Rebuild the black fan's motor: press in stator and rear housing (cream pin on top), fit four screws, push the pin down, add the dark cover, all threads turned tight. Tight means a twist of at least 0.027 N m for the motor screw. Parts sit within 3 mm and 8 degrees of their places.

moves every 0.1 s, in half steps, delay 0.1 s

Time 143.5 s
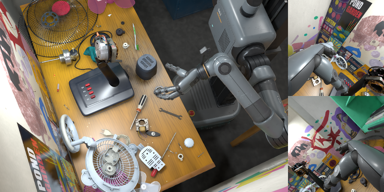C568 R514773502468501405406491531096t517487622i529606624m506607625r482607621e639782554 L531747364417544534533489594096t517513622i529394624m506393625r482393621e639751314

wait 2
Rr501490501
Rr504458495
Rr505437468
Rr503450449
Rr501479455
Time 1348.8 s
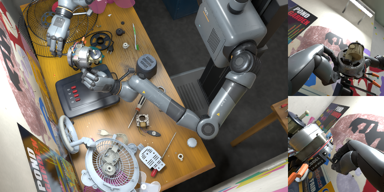C568 R428746392478586454480450416002t516537623i524556625m506555624r486543556e504738495 L452755378418489555533570563000t518465608i524448609m506456566r487459558e578780328

L498500503524502498500t500502500
L500502504551506496500t500503500i500497500
L501504505563506496500t500503500i500497500
L501506505562504498500t500506500i501493500m500500501r500500501
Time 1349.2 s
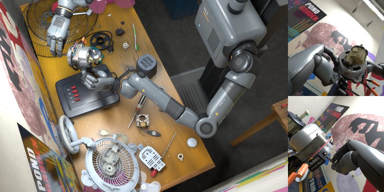C568 R428746392478586453480450416002t516537623i524556625m506555624r486543556e504738495 L452755378419475552536548580000t518467607i525445609m506456568r487460560e577786333

L501504503539502501500m500500504r500500504
Lt499502500m500500505r500500505
L501500498t499498501m500500505r500500504
Lr500500503
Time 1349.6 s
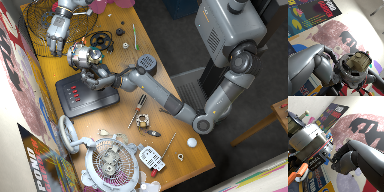C568 R428746392478586453480450416002t516537623i524556625m506555624r486543556e504738495 L452755378419466548537533587006t517470607i525440609m506457573r487460565e576790336

hold
Lm500500501
L500500500505496496500t500495500i499505500
L501498503514490488500
L500498504517488484500i499505500
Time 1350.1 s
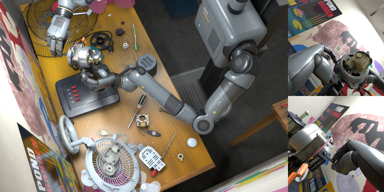C568 R428746392478586454480450416002t516537623i524556625m506555624r486543556e504738495 L452755378417467545536530588002t517468608i525442609m506457575r487460566e576790337

L498498503507492488500t501496500i500505500
L497498501500494493500i500505500
L496498500t501497500i500500499
L495498501499498497500t500496500i500499499
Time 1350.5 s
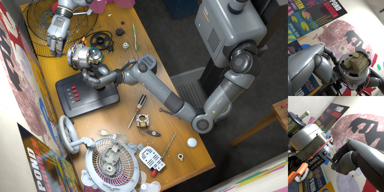C568 R428746392478586454480450416002t516537623i524556625m506555624r486543556e504738495 L452755378412471538532523592000t517464608i524447610m506457575r487460566e575790337

L495498501499498497500t500498499i499504498
L496498500487500502500t501493496i499511494m500500498r500499498
L495496497468504506500t502487493i499516490m500500497r500500497
L495496497455506508500t503485492i499517489m500500497r500500497
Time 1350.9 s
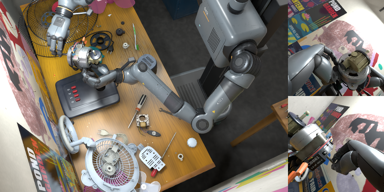C568 R428746393478586454480450416002t516537623i524556625m506555624r486543556e504738495 L452755378412474540532529590000t517463607i525446609m506457573r487459565e576788336

L495496497450506509500m500500497r500500497e505468468
L494496499450508509500m500500497r500500497
L496494500450508509500m500500497r500500497
L496494500460506508500
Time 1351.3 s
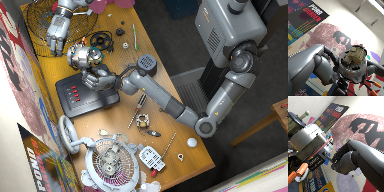C568 R428746392478586454480450416002t516537623i524556625m506555624r486543556e504738495 L452755378416484552533560572000t517464607i524447609m506457569r487460561e578782329

L495496501479502504500t503484491m500500497r500499497
hold
Li499515489m500500497r500499498
hold
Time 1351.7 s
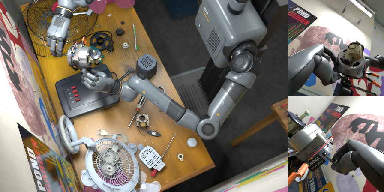C568 R428746392478586454480450416002t516537623i524556625m506555624r486543556e504738495 L452755378417489555533570563000t518465608i524448609m506457566r487459558e578781328

L495498504497500501500t501491496i499508495m500500499
Lt500501500i500501500m500500501r500500501
L498500503512502500500i500499500
L500502504540504496500t500502500i500498500
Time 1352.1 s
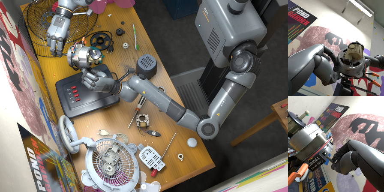C568 R428746392478586454480450416002t516537623i524556625m506555624r486543556e504738495 L452755378418489555533570563000t518465608i524448609m506457565r487458558e578781329

L500504504559506496500t500503500i500497500m500500501
L501506505565506497500t500504500i500496500
L501506503552504499500t500506501i501493500m500500504r500501503e490530532
L501502503526500499500t500506501m500500506r500501505
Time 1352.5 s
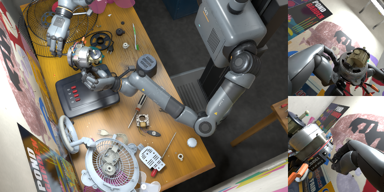C568 R428746392478586453480450416002t516537623i524556625m506555624r486543556e504738495 L452755378419469550537539584001t518468607i525444609m506457567r487459559e576789335

L500500500507500500500t499501500m500500506r500501506
Lt499497500m500500504r500500505
Lt500497500r500500503
L502498501505496496500t500495500i499505500m500499502r500500502
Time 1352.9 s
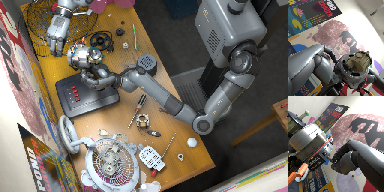C568 R428746392478586454480450416002t516537623i524556625m506555624r486543556e504738495 L452755378419466548538533587005t517470608i525439609m506457573r487460565e576789336

L501498503514488488500t500495500
L500498504516488486500i499505500
L498498503506492490500i499505500
L497498501500494493500t500497500i499505500
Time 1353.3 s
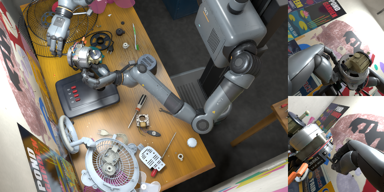C568 R428746393478586453480450416002t516537623i524556625m506555624r486543556e504738495 L452755379414469540534523591000t517465607i525445609m506456575r487460567e575790337

L496498500499496495500t500497500i500500499
L495498501498498496500t500496500
Lt501499499i500504498
L497498498489500503500t501494497i499511495m500500497r500500498
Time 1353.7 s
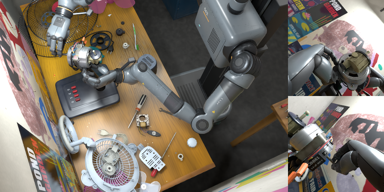C568 R428746393478586454480450416002t516537623i524556625m506555624r486543556e504738495 L452755379412473538532523592000t517463607i525445609m506456575r487460567e575789337

L495496497470504507500t502488494i499516491r500500497
L497496498454506510500t503484492i499516489m500500497r500500497
L497496498448506508500i499516489m500500497r500500497
L494494499448506508500m500500497r500500497
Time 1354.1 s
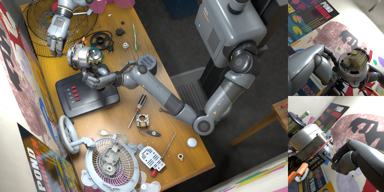C568 R428746392478586454480450416002t516537623i524556625m506555624r486543556e504738495 L452755378414478546533545583000t517464607i524447609m506456572r487460564e577785332

L496494500447508510500m500500497r500500497
L495494501460506508500m500500497r500500497
L496496502479502504500
Lm500500497r500499497
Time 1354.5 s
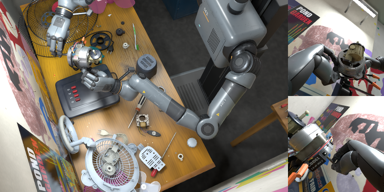C568 R428746392478586454480450416002t516537623i524556625m506555624r486543556e504738495 L452755378417489555533570564000t518464608i524448609m506456568r487460560e578781328

L495498504
Lt502483490m500500497
Lt501491496i499508495m500500499
Lt500500501i500501500m500500502r500501501
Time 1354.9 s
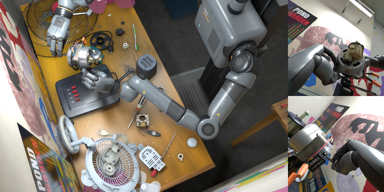C568 R428746392478586454480450416002t516537623i524556625m506555624r486543556e504738495 L452755378417489555533571563000t518464608i524448609m506456564r487459557e578781328

L498498503512502500500t500501500i500499500m500500502
L498502503539504498500t500502500i500498500e493518519
L500504504559506496500t500503500i500497500
L501504505565506497500t500504500i500496500
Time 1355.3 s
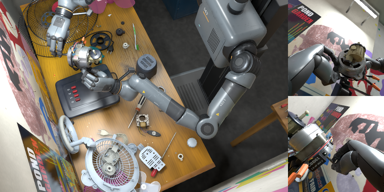C568 R428746392478586454480450416002t516537623i524556625m506555624r486543556e504738495 L452755378418480554535557574000t518465607i525447609m506456566r487460558e577785332

L501504505552504499500t500507501i501493500m500500503r500500503
L501502503526502499500m500500505r500500505
Lt500503500m500500506r500500506
L500500500t500498500m500500505r500500505
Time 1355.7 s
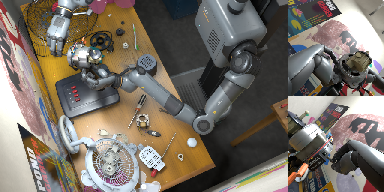C568 R428746392478586453480449416002t516537623i524556625m506555624r486543556e504738495 L452755378419466548538533587008t518472608i525440609m506456570r487460562e576789336

Lt500497500
L499500502505496496500t500495500i500505500m500500502r500500502
L501498503514490488500t500495500
L501498503516488486500i500505500
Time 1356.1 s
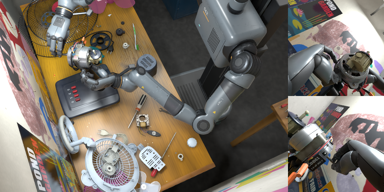C568 R428746392478586454480450416002t516537623i524556625m506555624r486543556e504738495 L452755378417467545536529588004t517469608i525441610m506456574r487460566e576790337

L500498504506490490500i500500499
L497498501500494493500t500497500
L496498500499496495500t500497500
Lt500496500
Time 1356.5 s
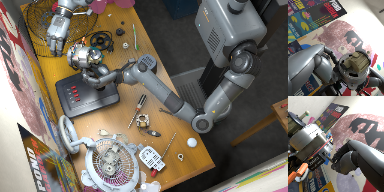C568 R428746393478586454480450416002t516537623i524556625m506555624r486543556e504738495 L452755379412471538533523592000t517466608i525442609m506456575r487460567e575789337

L496498500
L495498497487500502500t500496500
L494496494469502505500
L495494492455506508500
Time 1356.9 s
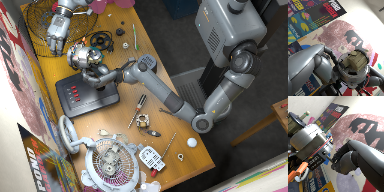C568 R428746393478586454480450416002t517537623i524556625m506555624r486543556e504738495 L452755379412474540533529590000t517463607i525441609m506456575r487460567e576788336

L494494494450508509500t500497501
Ri499488495m500496499 L494494494449506511500t501499499i500504498e504468470
L495492497449506511500t501492496i499510495m500500497r500500497
L494494499460506508500t502486492i499514492
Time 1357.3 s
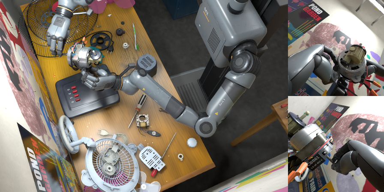C568 R428746393478586454480450416002t517537623i524556625m506555625r486543556e504738495 L452755378416484552533561572000t518463607i525443608m506456575r487460567e577782329

L497494498479504504500t502485492i499511493m500500497r500500497
Lt502485493i500508496m500500497r500500497
Lm500500497r500500497
Lt502485492i499509495m500500497r500500497
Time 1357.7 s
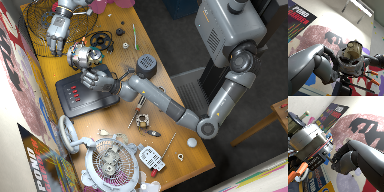C568 R428746393478586454480450416002t517537623i524556625m506555625r486543556e504738495 L452755379418490556534570563000t518461606i524449605m506456570r487460562e578781328

L497492498499498502500t502487493i500507496m500500499r500500499
Lt500495497i500500499m500500502r500500502
L498494499512502500500t500504500i501492502m500500505r500500505
L499496497539504498500t499507501i501490503m500500506r500500506
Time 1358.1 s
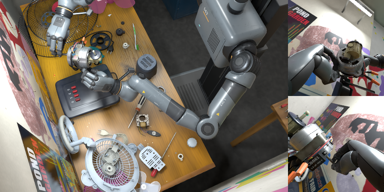C568 R428746393478586454480450416002t517537623i524556625m506555625r486543556e504738495 L452755378418489556533570563000t518461606i524449605m506456570r487460562e578781329

L501500498560504497500t500507501i501490504
L502506504565506497500t500506501
L501506505550504498500i500499500
L499502502526502499500
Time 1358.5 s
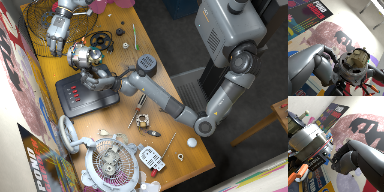C568 R428746392478586453480449416002t516537623i524556625m506555625r486543556e504738495 L452755378419469550537539584006t517469607i525438609m506456575r487460567e577789336

L501500498507500500500t500499500
L501500498t500498500
hold
L499500502505496496500t500495500i500505500
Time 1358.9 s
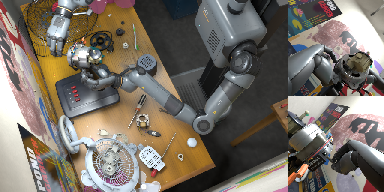C568 R428746392478586453480450416002t516537623i524556625m506555625r486543556e504738495 L452755378419466548537533587005t517469608i525439609m506456575r487460567e576790336

L501500503513488489500
L501498503514484488500i500505500
L499498502506488490500t500497500i500505500
L497498501500494493500t500497500i499505500
